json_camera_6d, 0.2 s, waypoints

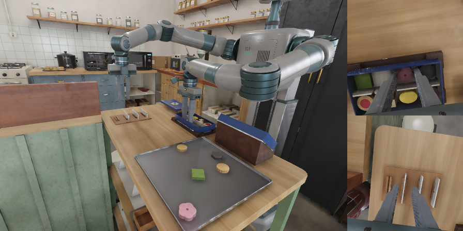R -259 -95 879, -5 93 35, 85 -15 50, 30. L 69 16 850, -4 94 35, -52 -32 79, 41. Base. Camera 345, 5 -93 -35
{"right": {"position": [-0.259, -0.095, 0.879], "rotation": [-0.517, -0.325, 0.792, 0.855, -0.146, 0.498], "gripper": 0.030}, "left": {"position": [0.069, 0.016, 0.850], "rotation": [-0.854, 0.147, -0.500, -0.519, -0.319, 0.793], "gripper": 0.041}, "base": [0.000, 0.000, 0.000]}

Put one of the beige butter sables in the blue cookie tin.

{"right": {"position": [-0.258, -0.095, 0.879], "rotation": [-0.522, -0.325, 0.788, 0.852, -0.148, 0.503], "gripper": 0.030}, "left": {"position": [0.069, 0.001, 0.843], "rotation": [-0.851, 0.146, -0.505, -0.524, -0.317, 0.791], "gripper": 0.041}, "base": [0.001, 0.001, 0.001]}
